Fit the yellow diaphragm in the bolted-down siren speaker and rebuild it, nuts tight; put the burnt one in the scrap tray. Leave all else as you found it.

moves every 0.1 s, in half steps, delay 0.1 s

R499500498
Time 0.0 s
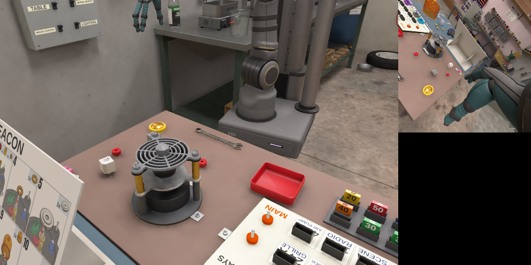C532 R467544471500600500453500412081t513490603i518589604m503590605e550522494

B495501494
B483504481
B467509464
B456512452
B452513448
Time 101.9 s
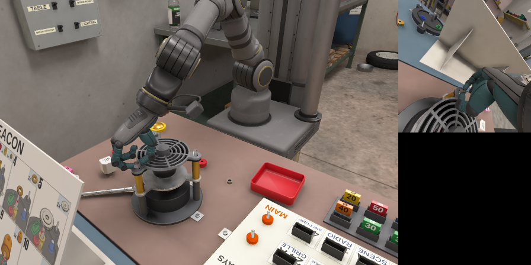C532 R471587359500600500412501452003t515527590i515549591m505536560e518526447

Rt500502500
Rm500500497
Ri500496498
Rt500503499m500500497
R500498500500502500500
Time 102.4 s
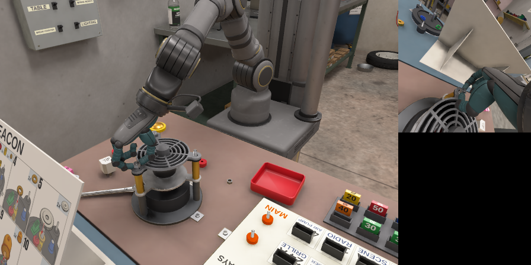C532 R471587359500600500412501452003t515527590i516549592m506536557e518526447

R501496502500510500500
R501496502500544500500e499512474
R501498502500582500500
R501498502501612502500
R503498501501620502500
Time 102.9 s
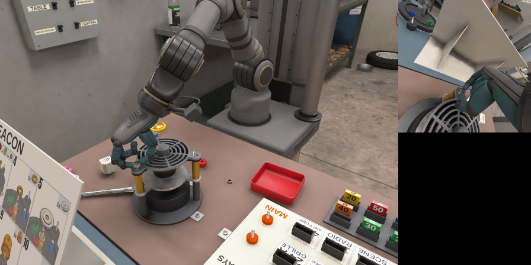C532 R471586359501600500405501468002t514527590i515549592m506536555e518528444

R503498501502594504500
R503500501502554504500
R501500502501488502500
R498498501500430500500
R496498502500388500500
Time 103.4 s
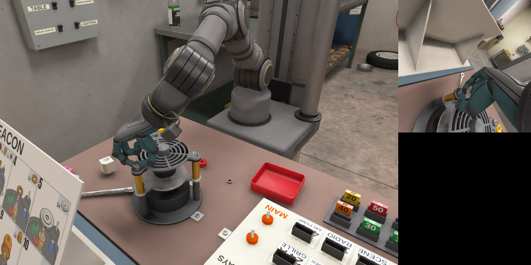C532 R471586359500600500402500520002t514527590i515548591m506536555e519536432

R498498501500368500500e490444601
R498498501498360501500
R500498500498358501500
R499498498498358501500
R499496498496360502500m500501499e408534563
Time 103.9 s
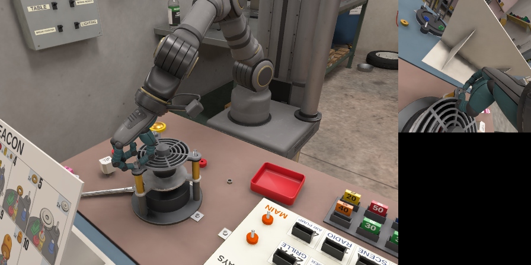C532 R471587359501600502419502441002t514528590i515549592m506536555e516527449

R497492499496370500500
R496488500495384498500
R496486502495414498500
R496482502495444498500
R496476502497470499500
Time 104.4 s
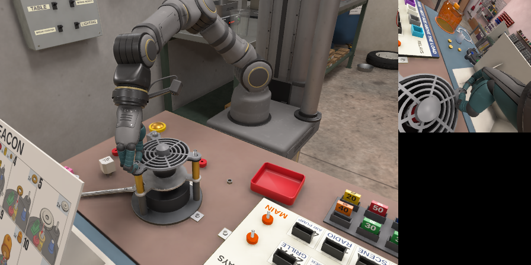C532 R471586358500600501490501401003t514528590i515549591m506537554e499536457

R496466500
R490460493500494500500
R483464486500496500500
R471492484500492500500
R461526487500484500500
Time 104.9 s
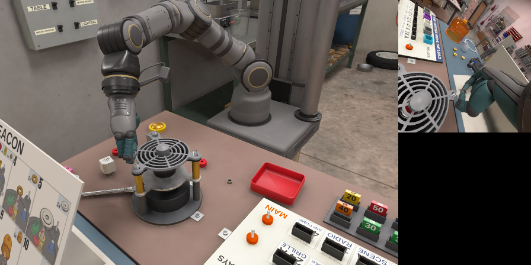C532 R470580357500600500503500400003t514527590i515548591m506537554e496539455

R454566494500476500500
R452598501500472500500
R453618508500468500500
R457628512500468500500
R468630516500470500500
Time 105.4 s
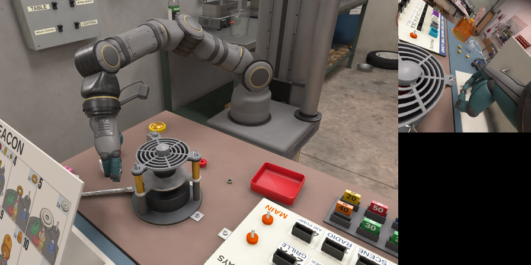C532 R462592356500600500518500402003t514527590i515548591m506537554e490549450

R482626519500474500500
R497604519498482501500e474550516
R510578517
R514552511
R510536507
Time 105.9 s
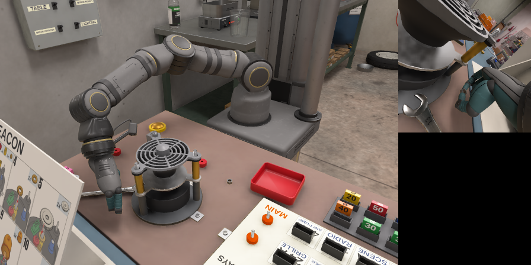C532 R458615359500600500534500406003t514527590i515548591m506537554e484561451

hold
hold
hold
hold
hold
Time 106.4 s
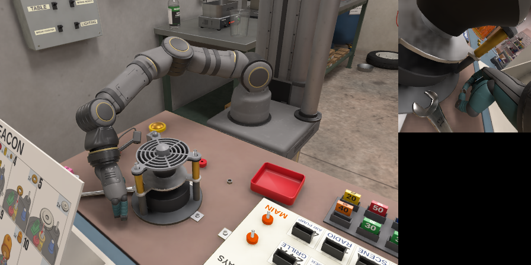C532 R459619360500600500534500406003t514527590i515548591m506537554e484562452

Rt500501499i500498499
Rt500499500i500499500
Ri500501500
Rt500499500i500502500
Rt500498500i500503500
Rt500497500i500503499
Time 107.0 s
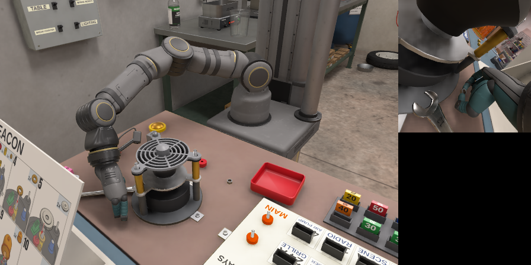C532 R459619360500600500534500406005t514526590i515550592m506537554e484562452

Rt500495501i499507500m500499503
Rt500497500m500500505
Rm500500505
Rm500500505
Rm500500504
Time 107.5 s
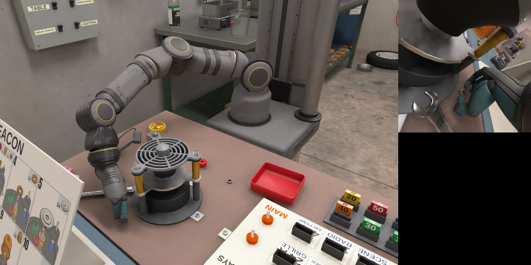C532 R459619360500600500534500406013t514521590i514557592m506537558e484562452

hold
Rm500500502
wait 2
R500482500
R497462499
R487444495
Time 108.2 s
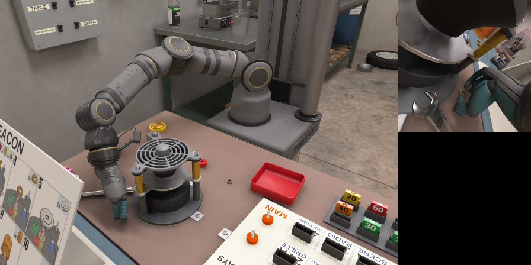C532 R459618360500600500534500406013t514522590i514557592m506537562e484562452

R474434492500504500500
R472420501500516500500
R481408517500528500500
R497410537500540500500
R515420553500546500500
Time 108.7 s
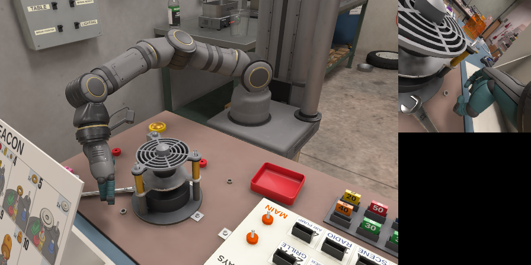C532 R456604360500600500526500403013t514522590i514557592m506537562e486557451

R527432560500550500500
R534440566502552499500e557400584
R537444569502554499500
R537446569502554499500
R537446569500554500500
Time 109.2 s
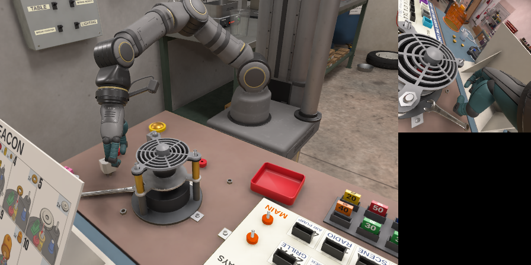C532 R461590372500600500491500400013t514521590i514557592m506537562e494538467

R537446569500552500500
R536446567500552500500
R535446565501552497500
R537456558501550497500e631448505
R537468549501548497500e610466506
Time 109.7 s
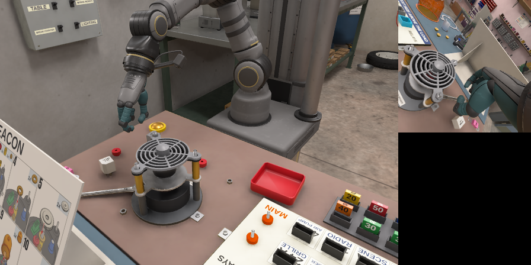C532 R468579385499600499457499410013t514521590i514557592m506537562e517521475

R536498528504540498500e582480497
R535526504504532498500e555488480
R529544487502522499500
R520548480
R511544484
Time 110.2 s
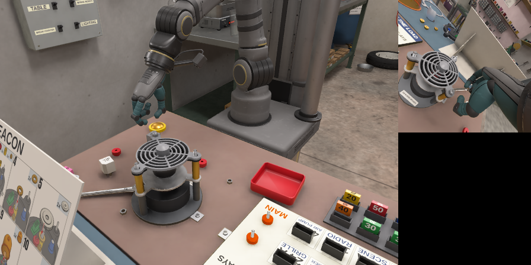C532 R475580389500600500437500422013t514521590i514557592m506537562e533517474

R505540491
R501530497
R498520501
hold
hold
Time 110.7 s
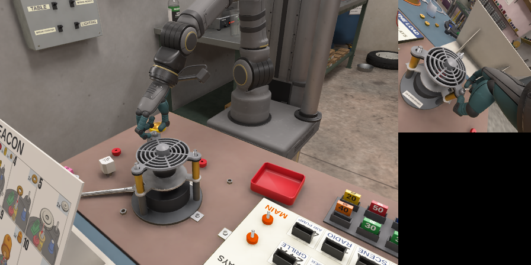C532 R476587387500600500436500423013t514521590i514557592m506537562e536516469

hold
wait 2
R485500511t500503501i500497500
R478500520502500499500t501506499i501494498m500500499
R498500521t500501500i500498500m499500500
R526500508t501505498i501495498
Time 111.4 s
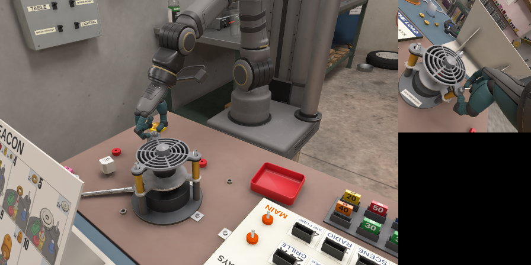C532 R475587388500600500436500423010t514524590i515555591m506537562e536516469

R536498482t501511495i502489495m500500498
R528498459t500499500i500499500m500500501
R505500456t500496502i500499500
R477498473
R457496512
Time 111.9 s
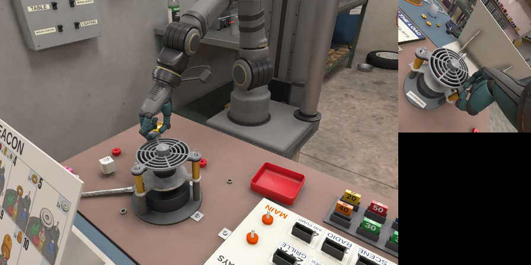C532 R478587386501600501436501423004t515528589i515553591m505536562e536516468

R466498537i500501500
R498500540t497501500
R528502523t496502499
R540500487t499501499
R530498460
